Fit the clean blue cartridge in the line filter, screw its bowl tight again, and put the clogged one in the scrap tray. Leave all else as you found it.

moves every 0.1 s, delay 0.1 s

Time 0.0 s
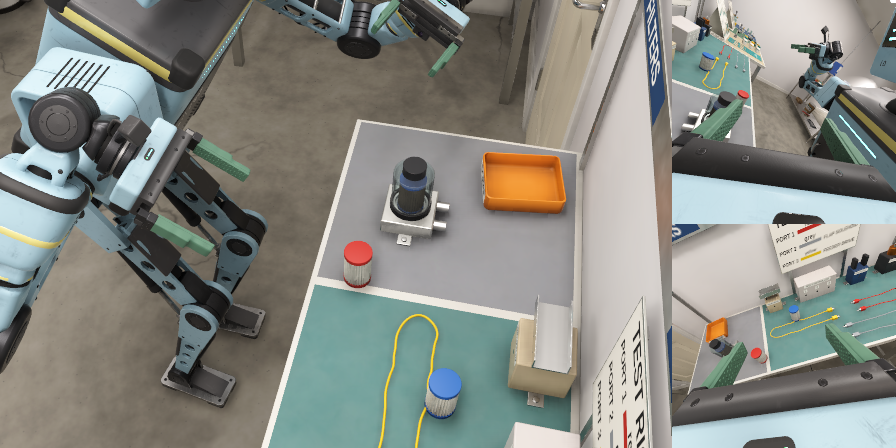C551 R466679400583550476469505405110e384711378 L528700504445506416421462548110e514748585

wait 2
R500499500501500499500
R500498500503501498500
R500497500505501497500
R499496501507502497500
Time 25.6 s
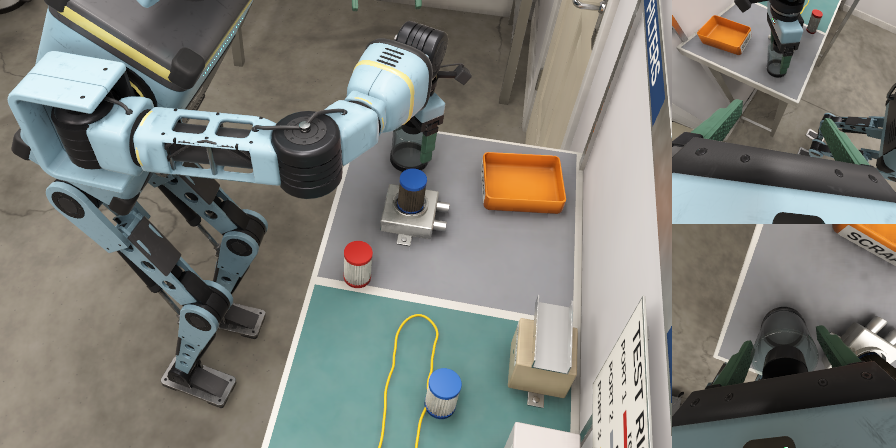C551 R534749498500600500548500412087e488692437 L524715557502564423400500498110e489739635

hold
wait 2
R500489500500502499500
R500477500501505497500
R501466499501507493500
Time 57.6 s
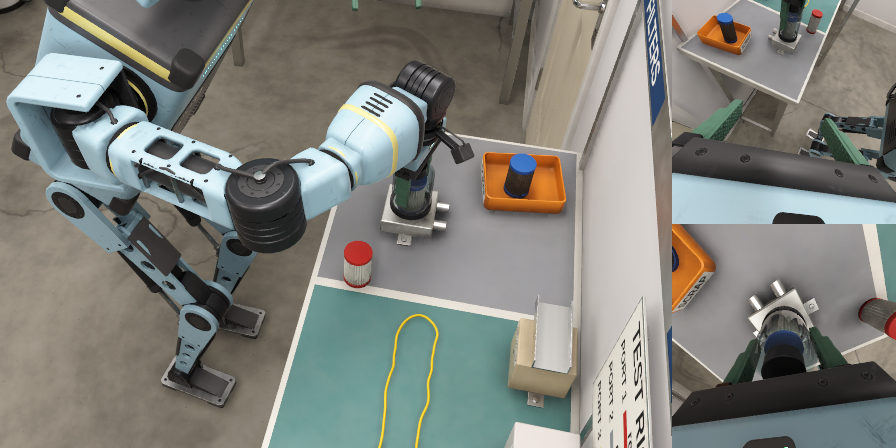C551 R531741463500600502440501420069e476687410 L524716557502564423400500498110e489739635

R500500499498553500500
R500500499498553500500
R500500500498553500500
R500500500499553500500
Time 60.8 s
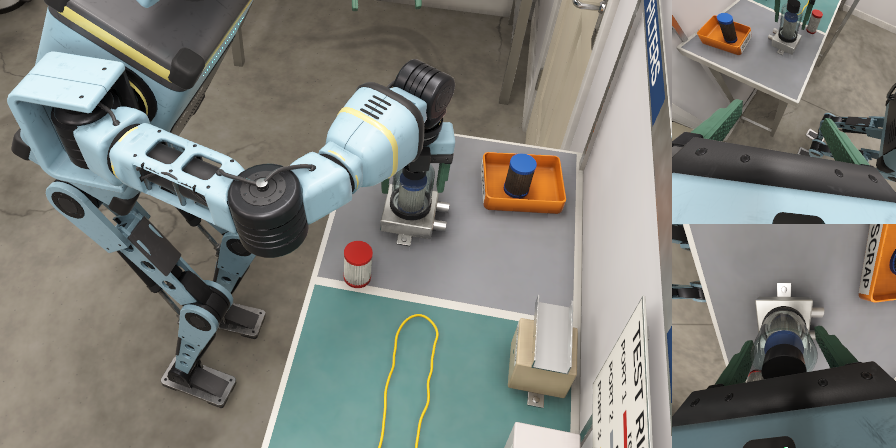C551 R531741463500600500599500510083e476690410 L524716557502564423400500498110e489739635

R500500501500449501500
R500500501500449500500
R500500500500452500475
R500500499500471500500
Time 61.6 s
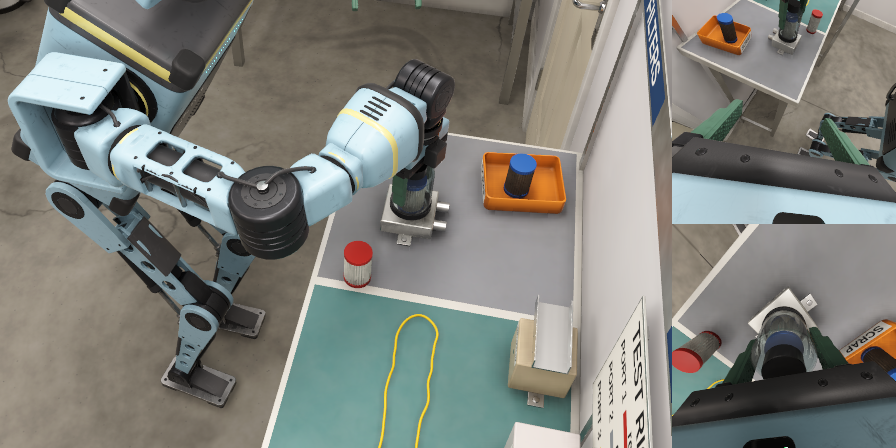C551 R531741463500600500577500564069e476691410 L524715557502564423400500498110e489739635

R500501500500553500500
R500501500500554499500
R500501500500554499500
R500501500500554499500
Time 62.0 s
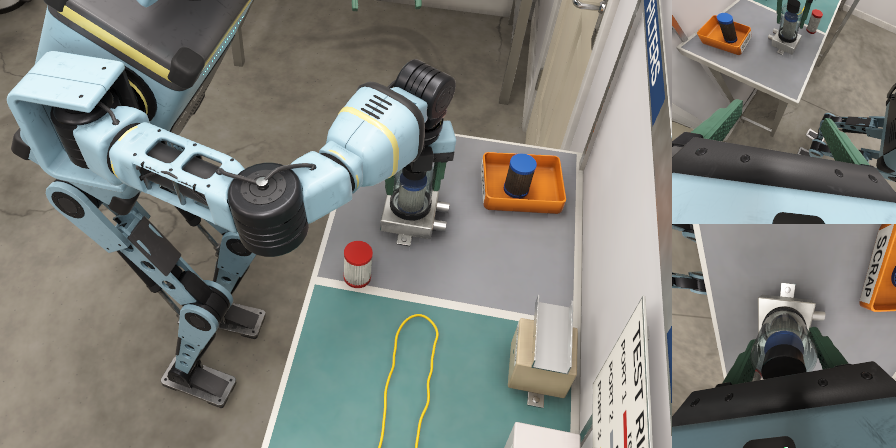C551 R531741463500600500600500499069e476690410 L524716557502564423400500498110e489739635

R500501500499553499500
R500501500499554499500
R500501500499553499500e500496500
R500501500499553499500
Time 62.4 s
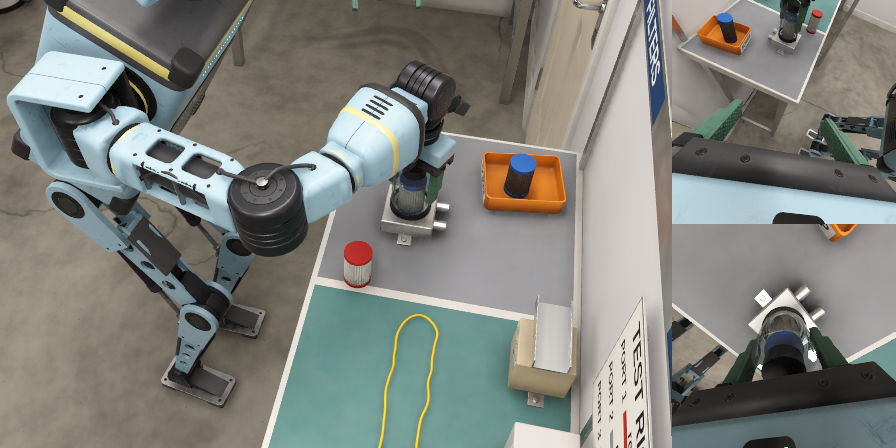C551 R531742463499600501569501428069e476690410 L524716557502564423400500498110e489739635

R500501500499554499500
R500501500499554499500
R500501500498553499500
R500501500498553499500
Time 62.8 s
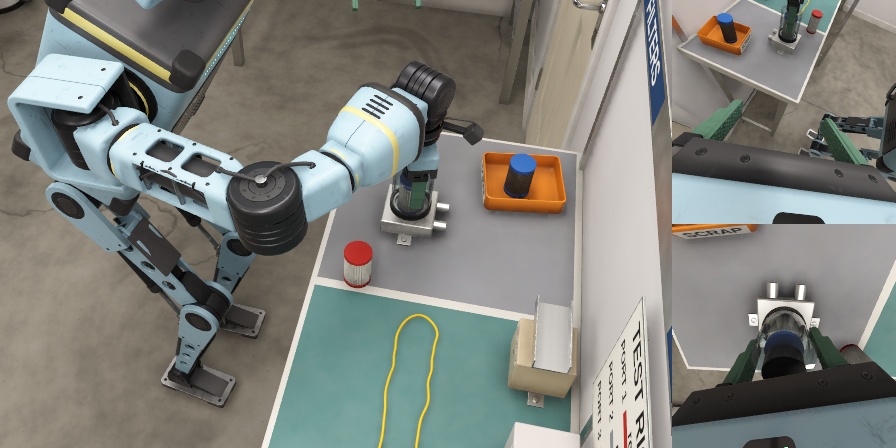C551 R531742463500600502486501401069e476689410 L524715557502564423400500498110e490739635

R500501500498554499500
R500501500498553500500e500492502
R500501500498554500500
R500501500498554500500
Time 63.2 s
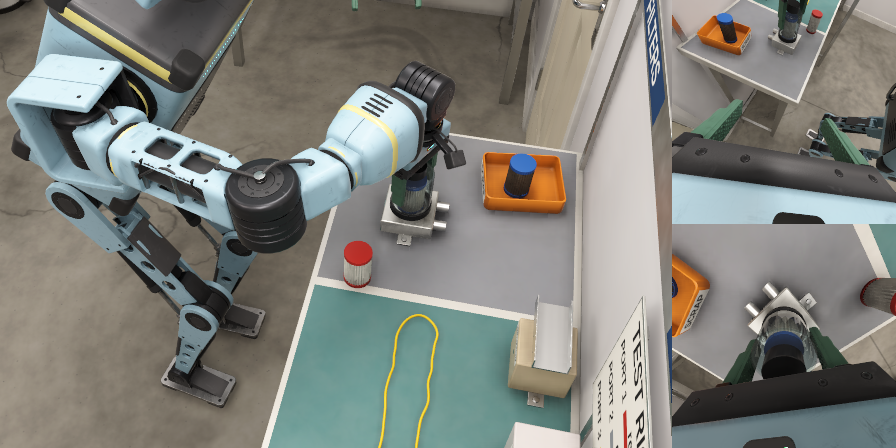C551 R531742463500600502426501433069e476687410 L524715557502564423400500498110e490739635

R500501500499552500500
R500501500499545500500
R500501500499537500500
R500500500499529500500
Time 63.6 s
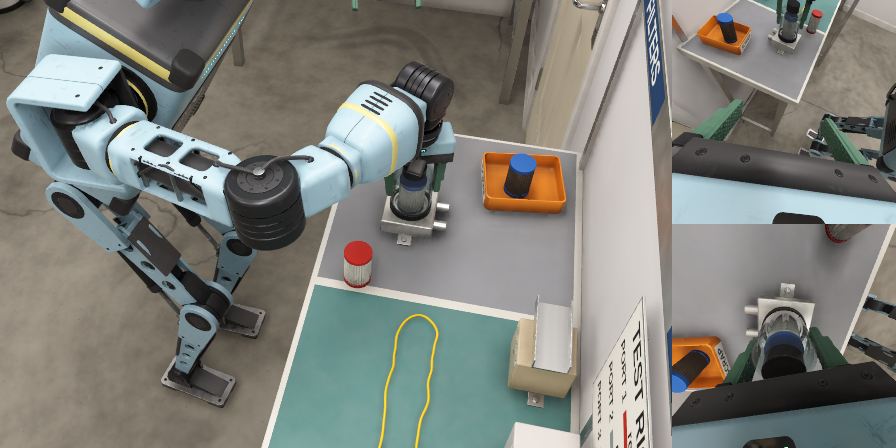C551 R531742463500600501400500503070e476686410 L524716557502564423400500498110e489739635

R500500500499523500500
R500500499500516500500
hold
hold
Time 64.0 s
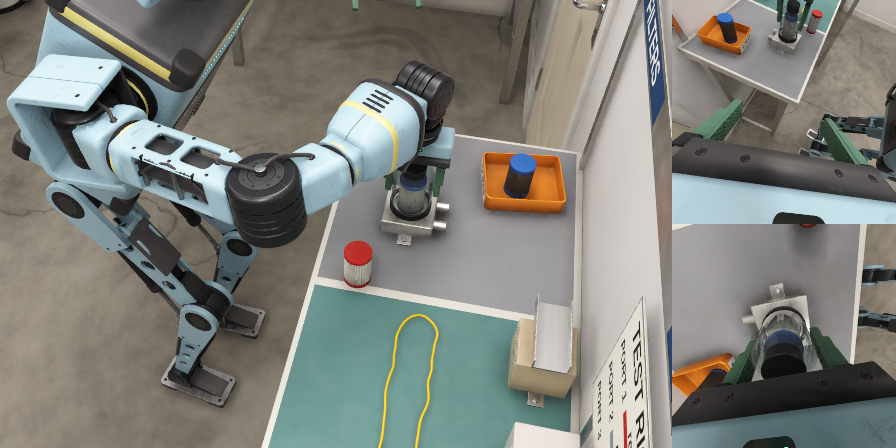C551 R531742463500600500402500522070e476686410 L524716557502564423400500498110e489739635

R500500499
R500500499500504500519
hold
hold
hold
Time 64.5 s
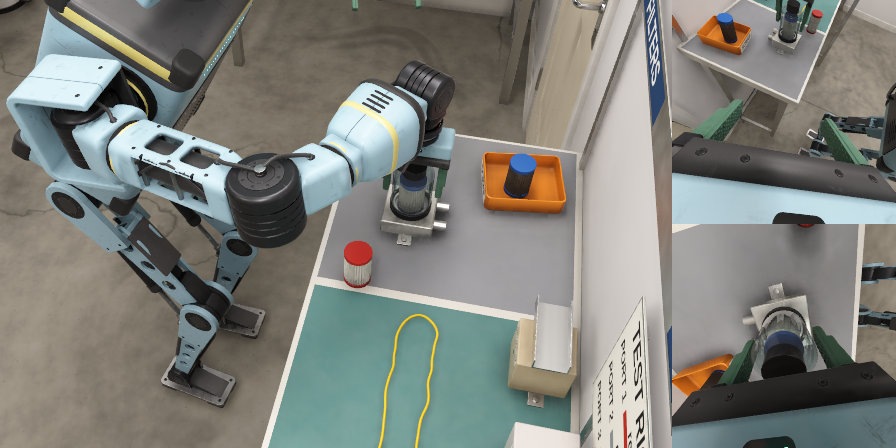C551 R531742463500600500403500523085e476686410 L524715557502564423400500498110e489739635

R500498500500500500500
R500488500500497499500
R500476500500494498500
R501464500500491494500
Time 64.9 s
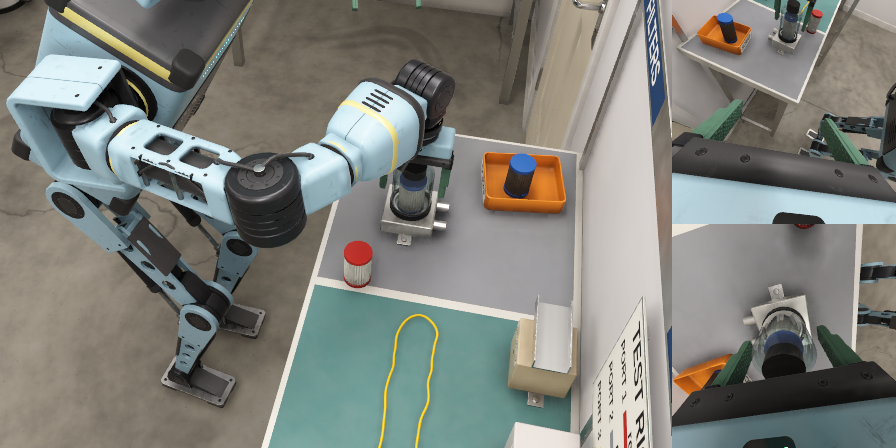C551 R531740463500600500403500523089e476685410 L524716557502564423400500498110e489739635

R501458500500488490511
R495458500499488487500
R489460500499488486500
R482463499498488486500
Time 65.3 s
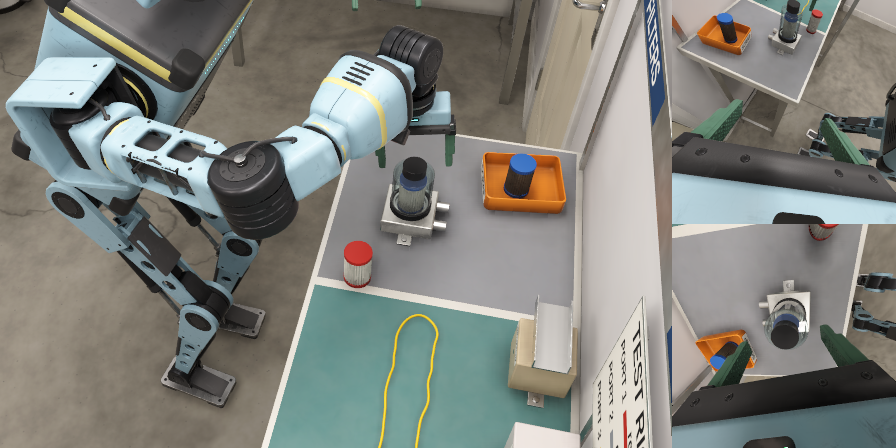C551 R531723463514599501401514507100e471677407 L524716557502564423400500498110e489739635

R477468498498489486500
R475473498498490487500
R477478499498492489500e479489485
R484485499498494492500e484491490
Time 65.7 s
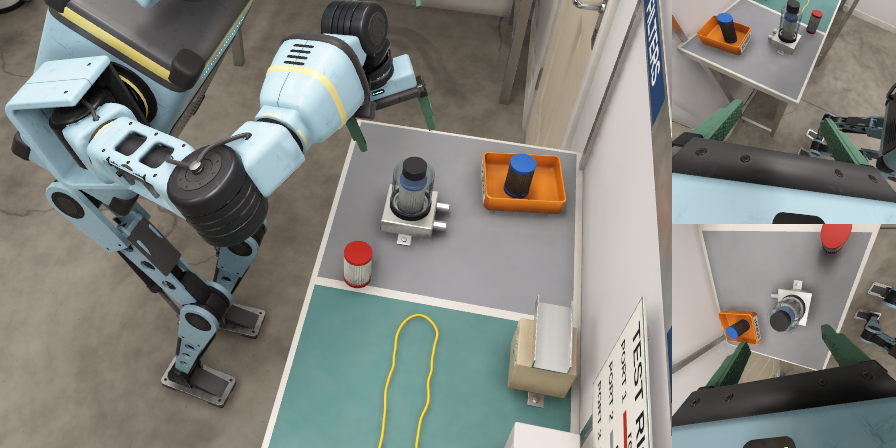C551 R522708462535594502407535490100e462671399 L524715557502564423400500498110e489739635

R491493500499496496500
R496497500
R499499500500500500500
hold
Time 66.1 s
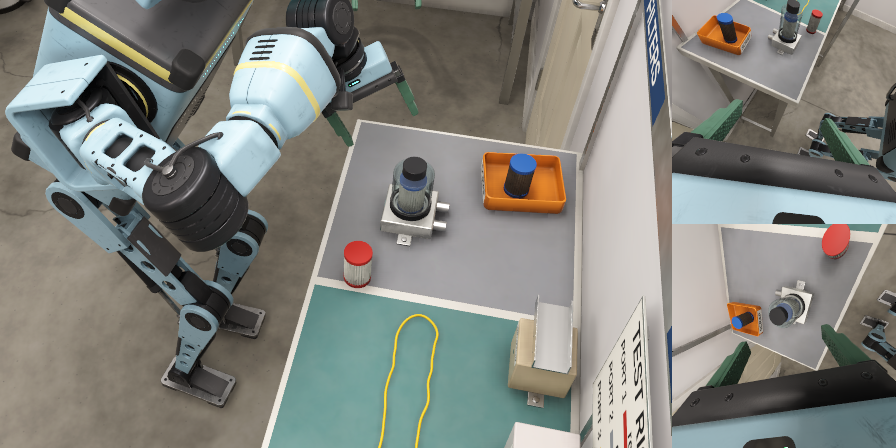C551 R517704462542591502411542484100e457668396 L524715557502564423400500498110e490739635

hold
hold
hold
hold
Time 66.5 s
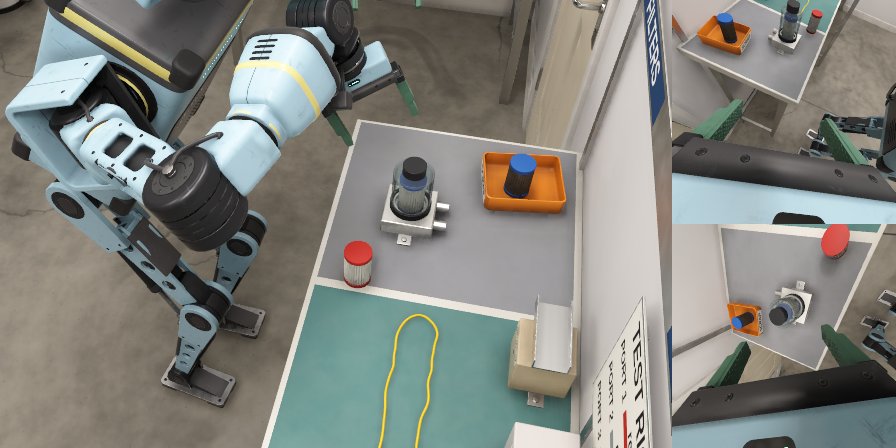C551 R517704462542591502411542484100e457668396 L524715557502564423400500498110e490739635

hold
hold
hold
hold
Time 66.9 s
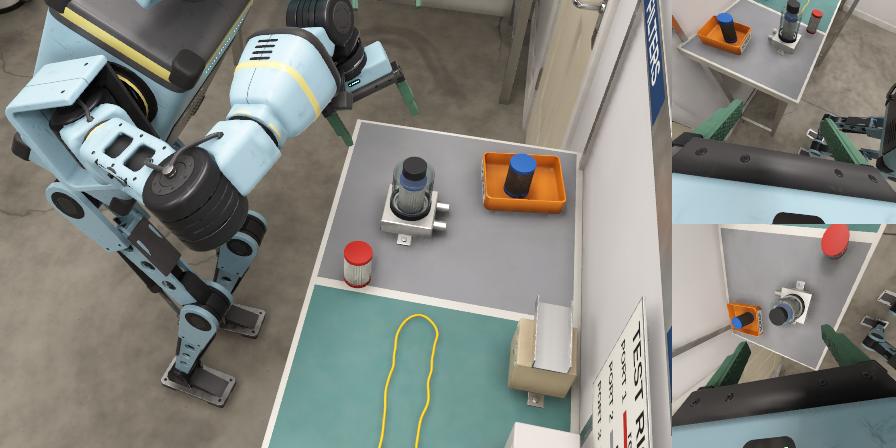C551 R517704462542591502411542484100e457668396 L524715557502564423400500498110e490739635

done
